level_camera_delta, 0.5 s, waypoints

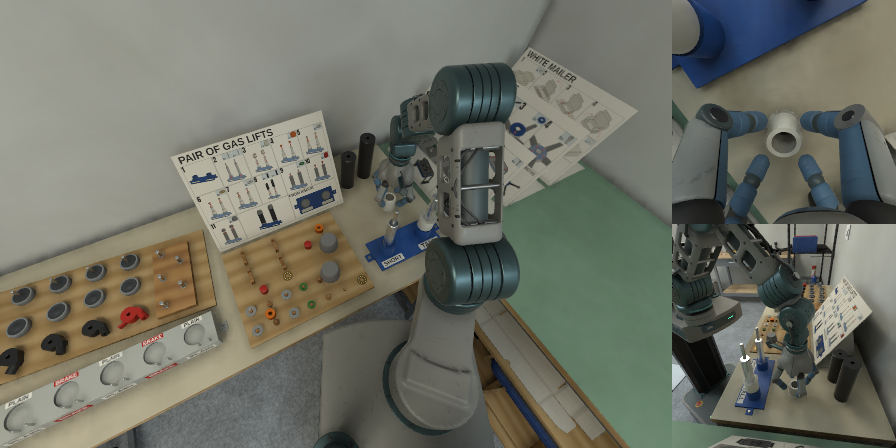R 174 736 588, 0 100 0, -73 0 68, 57, tips 0 -38 157, 38 0 158, 0 38 158, -38 0 158. Base. Head 1 57. Camera 788, 0 84 55, 100 0 0

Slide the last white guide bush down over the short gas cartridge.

R500517500500500500499t500502500i498500500m500498500r503500500 B500500500 E500500
